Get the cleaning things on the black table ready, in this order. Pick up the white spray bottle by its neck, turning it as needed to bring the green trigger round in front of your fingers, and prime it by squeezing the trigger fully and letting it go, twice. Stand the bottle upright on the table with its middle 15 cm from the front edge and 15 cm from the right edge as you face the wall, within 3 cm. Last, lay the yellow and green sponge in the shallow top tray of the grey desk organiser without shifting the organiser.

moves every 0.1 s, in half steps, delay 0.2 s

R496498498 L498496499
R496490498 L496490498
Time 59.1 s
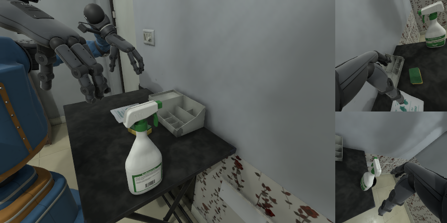C528 R457523323500600500598500479096t517487622i529606624m506607625r482607621e398495260 L457540417500600500402500521096t517513622i529394623m506393625r482393621e409528488

R496476500e498488504 L494476499e506498492
R493458501501500498500e494472506 L494460499501500498500e505488487
R493446501e489462508 L494448499e506476485
R495448497e491462509 L496446500e507476483
R499452497e493462510 L501450498500500500500e506474485
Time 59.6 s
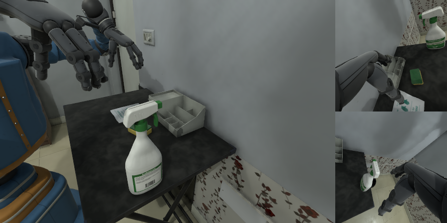C528 R456517324500600500598500479096t517487622i529606624m506607625r482607621e397491260 L456533417501600500402501521096t517513622i529394623m506393625r482393621e410526486

R501454498e493462510 L501454498e503472486
R499458497e492464507 L498458499e502474488
R499468497e494468506 L499466497e502480488
R501484498500500500500e497478505 L499480497e499488490
L499494497e499500493
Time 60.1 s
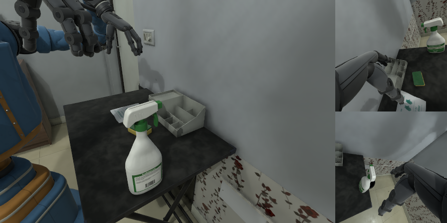C528 R456504323500600500598500479096t517487622i529606624m506607625r482607621e394480262 L457521417501600500402501521096t517513622i529394623m506393625r482393621e410518483

hold
L498498499500500500500
hold
hold
R496496498
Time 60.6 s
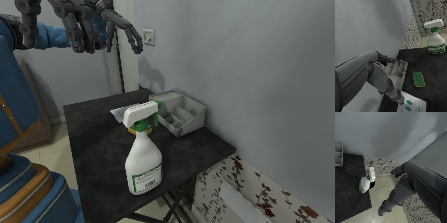C528 R457504323500600500598500479096t517487622i529606623m506607625r482607621e394477263 L457520417500600500402500521096t517513622i529394623m506393625r482393621e410517482

Lr501508501
Lr503537497
Lr505562472
Lr504553453
Lr501525453
Lr500505474
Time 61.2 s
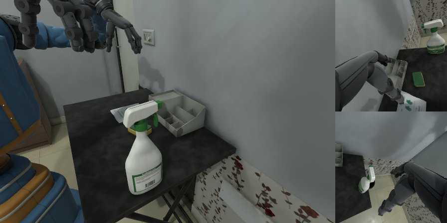C528 R457504323500600500598500479096t517487622i529606623m506607625r482607621e394477263 L457520417500600500402500521096t517513622i529394623m506393625r486435615e410517482

Lr500500491
Lr500500497
L498500495496498500500
L500506487488494498500e492502507
L502512479480492496500e487506511
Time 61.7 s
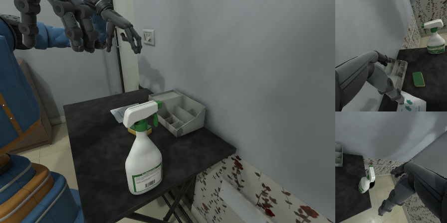C528 R457504323500600500598500479096t517487622i529606623m506607625r482607621e394477263 L457520417500600500402501521096t517513622i529394623m506393625r487460568e410517482

L502516471473490495500
L504518468469488495500
L505520466467486494500
L505520466467486494500
L503520465467488494500
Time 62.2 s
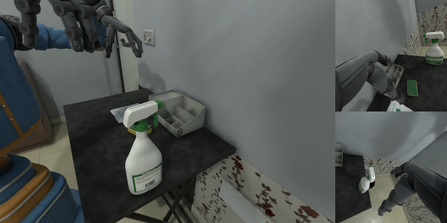C528 R457504323500600500598500479096t517487622i529606623m506607625r482607621e394477263 L458524410504598480401507512096t517513622i529394623m506393625r487460567e406520485

L505522466465486493500
L505522466465486493500
L503522465467488494500
L503522465467488494500
L503524465467486494500
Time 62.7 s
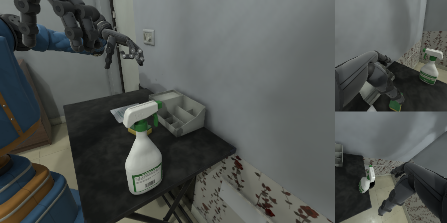C528 R457504323500600500598500479096t517487622i529606623m506607625r482607621e394477263 L461530400514586451401514495096t517513622i529394623m506393625r487460567e400528487

L503524465467486494500
L504522463467486494500
L504522463468486492500
L504524463468486492500
L504524463467488494500
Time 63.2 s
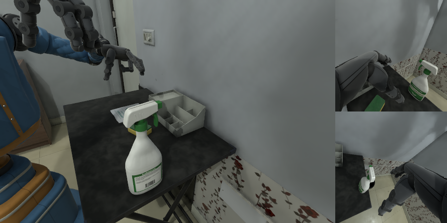C528 R457504323500600500598500479096t517487622i529606623m506607625r482607621e394477263 L463536390526566429404515478096t517513622i529394623m506393625r487460567e396541484

L504524463467488494500
L504524463469486495500
L504524463469486495500e463574434
L505526462467486494500e457572427
L507528458467486494500e454572416
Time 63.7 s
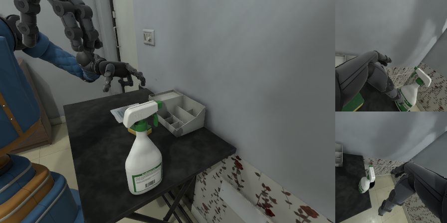C528 R457504323500600500598500479096t517487622i529606623m506607625r482607621e394477263 L465543380539540417408511463096t517513622i529394623m506393625r487460567e389562471

L508528455467486494500e452568404
L514528449467486494500e451560392
L521532439470488493500e459548382
L527530433478490495500e483528393
L533524434488494498500e518508424
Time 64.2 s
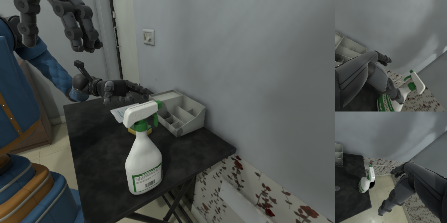C528 R457504323500600500598500479096t517487622i529606623m506607625r482607621e394477263 L468550368551511415414502449096t517513622i529394623m506393625r487460567e376580448

L532516445e535496451
L525510461e528494465
L514504478e517496477
L505500491
hold
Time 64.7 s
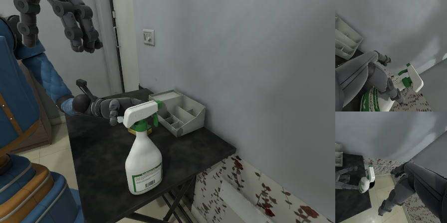C528 R457504323500600500598500479096t517487622i529606623m506607625r482607621e394477263 L477556352555500417417498445096t517513622i529394623m506393625r487460567e378583428

hold
L497498501
L503500490
L515502472
L523502458
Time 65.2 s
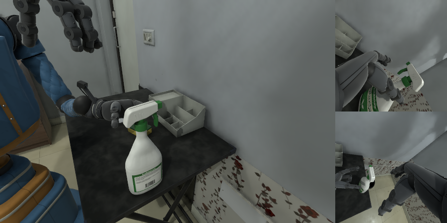C528 R457504323500600500598500479096t517487622i529606623m506607625r482607621e394477263 L478557350555500417417498445096t517513622i529394623m506393625r487460567e379583427

L523500458
L519498465
L517496473
L512498482
hold
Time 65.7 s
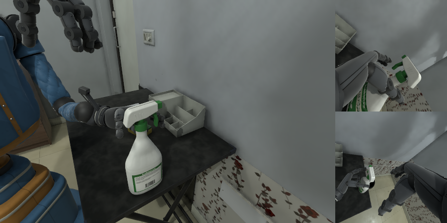C528 R457504323500600500598500479096t517487622i529606623m506607625r482607621e394477263 L484557340555500417417498445096t517513622i529394623m506393625r487460567e383582417

hold
L497496501
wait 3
L496496503
L496494503
hold
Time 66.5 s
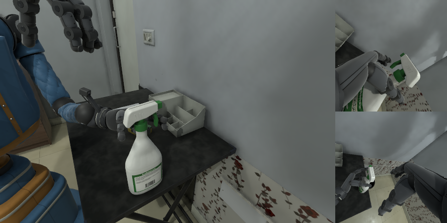C528 R457504323500600500598500479096t517487622i529606623m506607625r482607621e394477263 L485557338555500417417498445096t517513622i529394623m506393625r487460567e384581414

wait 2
Lt500495501i500504501m500505500
hold
Lt500493502i500505501m500505500
Lt500495501i499506500m500505500
Lm500505500
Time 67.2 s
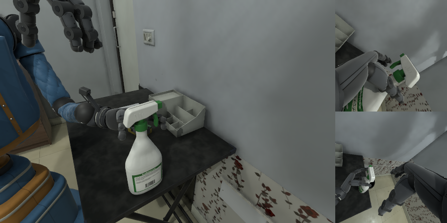C528 R457504323500600500598500479096t517487622i529606623m506607625r482607621e394477263 L485557338555500417417498445096t517510622i529398624m506397625r487460567e384581414

Lt500498500i500504500m500505500
Li500505500m500505500
Li499505500m500505500
Lt500505499i500505500m500505500
Li500505500m500505500
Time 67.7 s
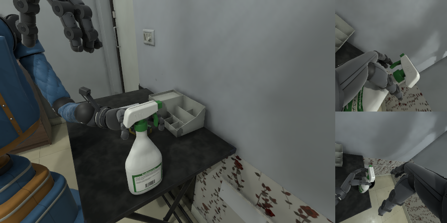C528 R457504323500600500598500479096t517487622i529606624m506607625r482607621e394477263 L485557338555500417417498445083t517504624i528406625m506404625r487460567e384581414

Li500505500m500505500
Li500505500m500505500
Li500499500m500505500
Li500499500m500505500
Lm500505500
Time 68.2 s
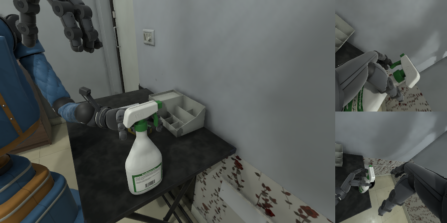C528 R457504323500600500598500479096t517487622i529606623m506607625r482607621e394477263 L485557338555500417417498445080t517509623i527412625m506412625r487460567e384581414

Lm500505500
Lm500505500
Lm500505500
Lm500505500
Lm500505500
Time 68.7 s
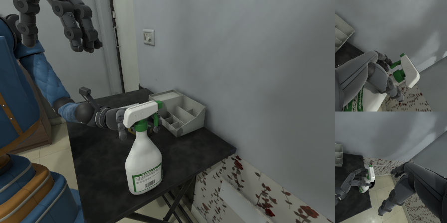C528 R457504323500600500598500479096t517487622i529606623m506607625r482607621e394477263 L485557338555500417417498445077t517509623i527411625m506420625r487460567e384581414

Lm500505500
Lm500505500
Lm500505500
Lm500505500
Lm500505500
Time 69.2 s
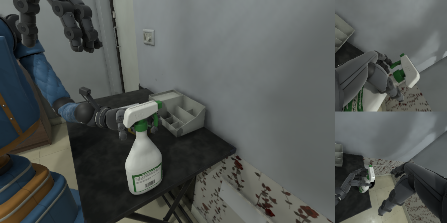C528 R457504323500600500598500479096t517487622i529606623m506607625r482607621e394477263 L485557338555500417417498445073t517509623i527411625m506428625r487460567e384581414

Lm500505500
Lm500505500
Lm500505500
Lm500505500
Lm500505500
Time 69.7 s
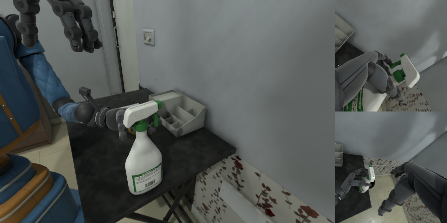C528 R457504323500600500598500479096t517487622i529606623m506607625r482607621e394477263 L485557338555500417417498445069t517509623i527411625m506436625r487460567e384581414

Lm500505500
Lt500497501i500501500m500501499
Lt500492502i500503500m500502498r500500499
Lt500486502i500506500m500505497r500500497
Lt500482502i499509500m500508496
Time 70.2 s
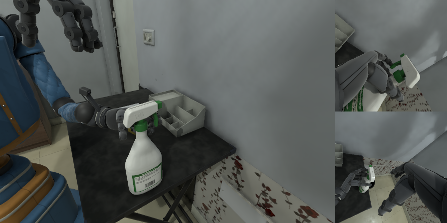C528 R457504323500600500598500479096t517487622i529606623m506607625r482607621e394477263 L485557338555500417417498445066t517508623i527411625m506441625r487460567e384581414

Lr500500497
Lt500490500i500507500m500506498r500500497
Li500506500m500505499r500500497
Lt500494499m500505499r500500497
Lt500493499r500500497
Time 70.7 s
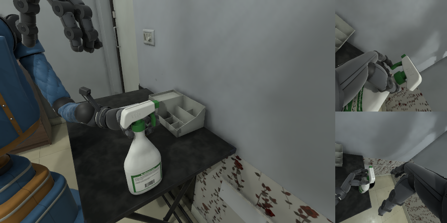C528 R457504323500600500598500479096t517487622i529606623m506607625r482607621e394477263 L485557338555500417417498445041t517490626i527418625m506447622r487460563e384581414

Lt500492499i500506499m500505498
Lt500490499i500507499m500507498r500499497
Lt501488499i499509499m500508498
L497488501t501486498i499509499m500509498e508496502
L495468502r500499499e517494507
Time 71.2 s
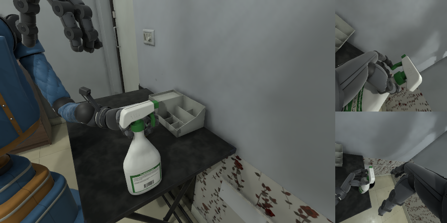C528 R457504323500600500598500479096t517487622i529606623m506607625r482607621e394477263 L485557338555500417417498445040t517491625i527420624m506449622r487459559e384581414

L493448505e521492507
L491436509t504483499i500506499r500499499e527488512
L481440515e530488528
L469454524498500499500e516494538
L458472536e499502549
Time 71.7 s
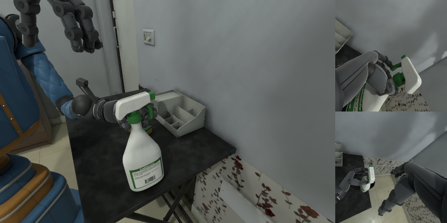C528 R457504323500600500598500479096t517487622i529606623m506607625r482607621e394477263 L484549339555501417417498445039t514493624i526423624m506451624r487458556e387580417

L447492544498500499500e480508555
L444502545t505483500m500508496e465514552
L447504544e460512544
L455502537e464510537
L467500528e474506527
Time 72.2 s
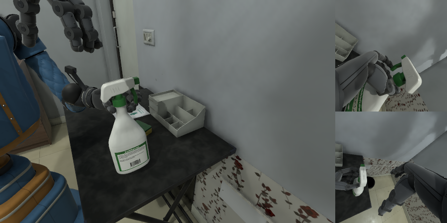C528 R457504323500600500598500479096t517487622i529606623m506607625r482607621e394477263 L472545349555500417417498445039t515493624i526423624m506452624r486458556e385581430

L480498516t506483499m500508496e485502515
L490496506e495500504
hold
hold
hold
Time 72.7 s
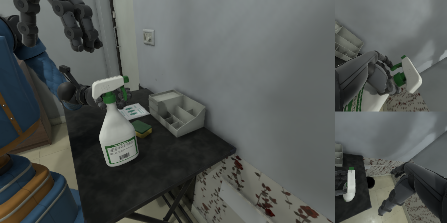C528 R457504323500600500598500479096t517487622i529606623m506607625r482607621e394477263 L465546355555500417417498445039t516493624i526423624m506452623r486458556e378582437

Lt505474497i499510499m500512492r500500501
Lt505468495i499512498m500514490
L497494501t506465494i499516498m500517490
Lt506463493i499516497
Lm500518489r500500499
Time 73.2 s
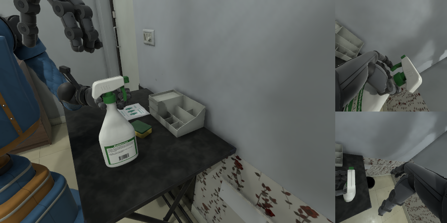C528 R457504323500600500598500479096t517487622i529606623m506607625r482607621e394477263 L465546355555500417417499445037t517492624i526424624m506452623r486458557e378582437

Lt506465493i499511498m500519488
hold
hold
hold
Lt505466494m500502499
